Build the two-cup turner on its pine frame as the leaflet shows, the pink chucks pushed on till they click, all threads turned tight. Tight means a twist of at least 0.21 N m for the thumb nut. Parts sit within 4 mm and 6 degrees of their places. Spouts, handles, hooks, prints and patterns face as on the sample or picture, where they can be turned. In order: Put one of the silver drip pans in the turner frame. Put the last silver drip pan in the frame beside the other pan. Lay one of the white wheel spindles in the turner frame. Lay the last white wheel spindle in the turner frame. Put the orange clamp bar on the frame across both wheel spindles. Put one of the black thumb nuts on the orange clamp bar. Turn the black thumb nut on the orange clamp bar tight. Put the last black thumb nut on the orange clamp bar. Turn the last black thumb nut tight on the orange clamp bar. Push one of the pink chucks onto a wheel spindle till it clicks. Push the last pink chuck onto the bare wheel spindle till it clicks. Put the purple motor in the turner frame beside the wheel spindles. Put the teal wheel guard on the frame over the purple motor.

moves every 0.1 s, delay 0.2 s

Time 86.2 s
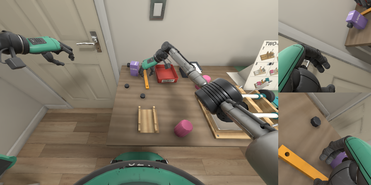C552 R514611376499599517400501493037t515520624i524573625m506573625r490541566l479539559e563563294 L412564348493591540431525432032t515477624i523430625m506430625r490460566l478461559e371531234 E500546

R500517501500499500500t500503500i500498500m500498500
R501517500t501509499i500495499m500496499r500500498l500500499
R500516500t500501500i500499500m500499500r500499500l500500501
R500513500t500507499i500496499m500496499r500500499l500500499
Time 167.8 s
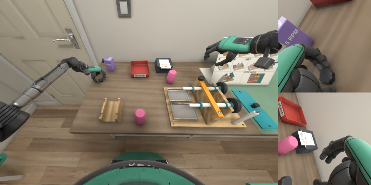C552 R589564349507591540431475568041t515519624i524575626m506575626r490540566l478539560e628531235 L428621374500600499440499420039t515480624i524426625m506426625r490460566l479461560e398565274 E500546

hold
Lt500497500i500505500m500504500
Lt500497500i500504500m500504500
Li500504500m500504500
Lt500497500i500505500m500504500
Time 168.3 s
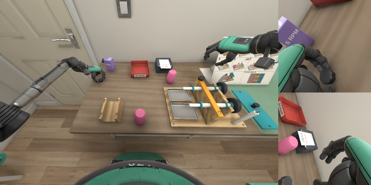C552 R589564349507591540431475568041t515519624i524575626m506575626r490540566l478539560e628531235 L428621374500600500440499420031t515476624i523431625m506430625r490459566l479461560e398565274 E500546

Lt500502500i500502500m500504500
Lt500498500m500501500
Lt500492498i499502499m500502499r500500498l500500498
Lt501485497i499505498m500503498r500500497
Lt501486497i499506498m500505498l501500497
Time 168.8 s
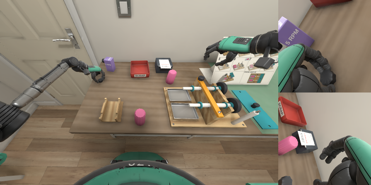C552 R589564349507591540431475568041t515519624i524575626m506575626r490540566l478539560e628531235 L428621374500600500440499420027t515477624i524435625m506435625r490459566l479461560e398565274 E500546

Lt501487497i499507498m500506498r500500497
Lm500507498r500500497l501499498
Ll500500498
Lr500500497l500500498
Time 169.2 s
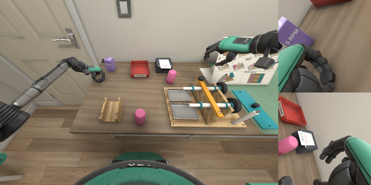C552 R589564349507591540431475568041t515519624i524575626m506575626r490540566l478539560e628531235 L428621374500600500440499420024t515473624i523435625m506434625r490460563l479461557e398565274 E500546

hold
L500498500r500500497l500499498
L500493500
L502487499
L510481494r499499498l500499498
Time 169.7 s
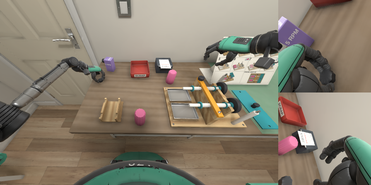C552 R589564349507591540431475568041t515519624i524575626m506575626r490540566l478539560e628531235 L428621374500600499440499420024t515474624i523435625m507434625r491460559l479460554e398565274 E500546

L520477488500501500500
L530475482500502500500
L537473478500502500500
L540473476499502500500r500498499
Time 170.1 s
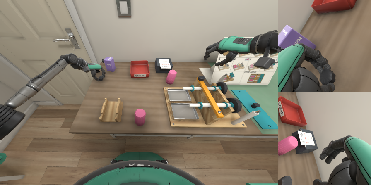C552 R589564349507591540431475568041t515519624i524575626m506575626r490540566l478539560e628531235 L432614371500600500439500420024t515474624i523435625m507434625r490459557l478459552e396564273 E500546

L541474475499502500500
L541475475500502500500
L542476475500502500500
L542476475500502500500
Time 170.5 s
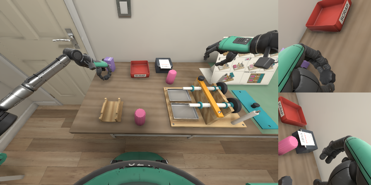C552 R589564349507591540431475568041t515519624i524575626m506575626r490540566l478539560e628531235 L447603362499600500437499422024t515474624i523435625m507434625r490458556l478459551e393562271 E500546

L542477475499503500500
L542478475e508497511
L543479475499502499500
L543480474500502499500
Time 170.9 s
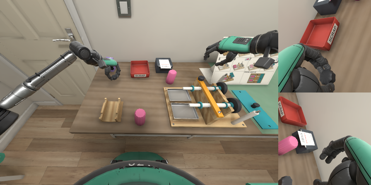C552 R589564349507591540431475568041t515519624i524575626m506575626r490540566l478539560e628531235 L465594352499600500435499424024t515474624i523435625m507434625r490457556l478459551e394562273 E500546

L543481474500503500500
L544482474
L545483474500502500500
L545486473500502500500
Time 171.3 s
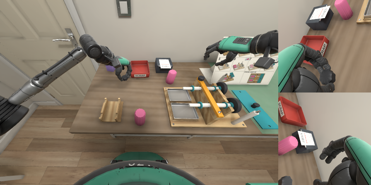C552 R589564349507591540431475568041t515519624i524575626m506575626r490540566l478539560e628531235 L482585341500600500433499426024t515474624i523435625m507434625r490457556l478459551e400562278 E500546

L544489473499502500500
L542494475499502499500
L538500477500502499500
L527505483
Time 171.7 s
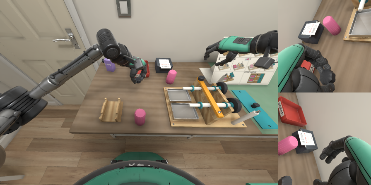C552 R589564349507591540431475568041t515519624i524575626m506575626r490540566l478539560e628531235 L501579331499600499431499428024t515474624i523435625m507434625r490457556l478459551e410562286 E500546

L516507490500501500500
L506505496
hold
hold
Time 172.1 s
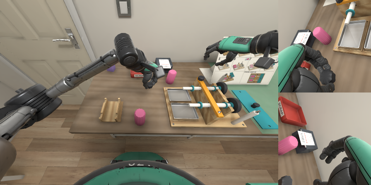C552 R589564349507591540431475568041t515519624i524575626m506575626r490540566l478539560e628531235 L513581324500600499429499429024t515474624i523435625m507434625r490457556l478459551e418564289 E500546

L500499500
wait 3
L500499501
hold
hold
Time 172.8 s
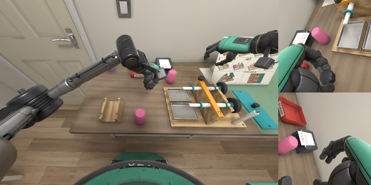C552 R589564349507591540431475568041t515519624i524575626m506575626r490540566l478539560e628531235 L513581323500600499429499430024t515474624i523435625m507434625r490457556l478459551e419564289 E500546

hold
B499499500
B498495500
B496488500
Lt502487497i500506499m499507497 B494482500
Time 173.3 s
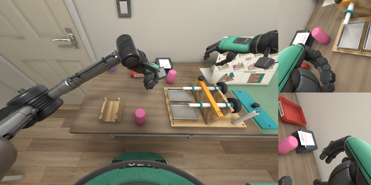C552 R589564349507591540431475568041t515519624i524575626m506575626r490540566l478539560e628531235 L513581323500600499429499430024t515474624i523435625m507434625r490457556l478459551e419564289 E500546

B491476500
B489471500
B487465500
B485461500
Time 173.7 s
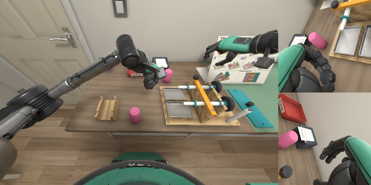C552 R589564349507591540431475568041t515519624i524575626m506575626r490540566l478539560e627531235 L513581323500600499429499430024t516474624i524435625m506434625r490457556l478459551e418564289 E500546

B484458500
B483455500
B483453499
B482452499
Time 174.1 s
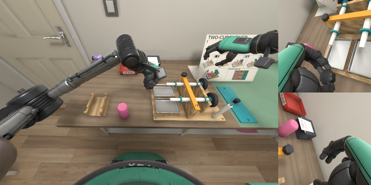C552 R589564349507591540431475568041t515519624i524575626m506575626r490540566l478539560e626531235 L513581324500600499429499430024t516474624i524435625m506435625r490457556l478459551e417564290 E500546

B482452500
B482452500
B483453500
B483455500
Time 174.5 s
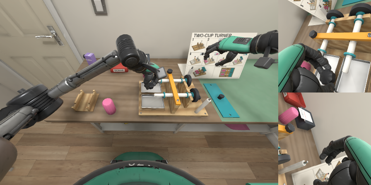C552 R589564349507591540431475568041t515519624i524575626m506575626r490540566l478539560e625531235 L513581323500600499429499430024t516474624i524435625m506435625r490457556l478459551e416564290 E500546

B484458500
B486461500
B488466500
B489471500
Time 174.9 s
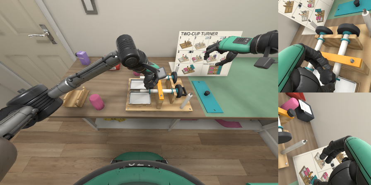C552 R589564349507591540431475568041t515519624i524575626m506575626r490540566l478539560e626531235 L513581324500600499429499430024t516474624i524435625m506435625r490457556l478459551e416564290 E500546

B491477499
B493482500
B496489500
B498495500
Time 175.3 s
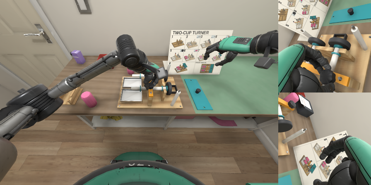C552 R589564349507591541431475568041t515519624i524575626m506575626r490540566l478539560e627531235 L513581324500600499429499430024t516474624i524435625m506435625r490457556l478459551e417564289 E500546

hold
hold
hold
hold
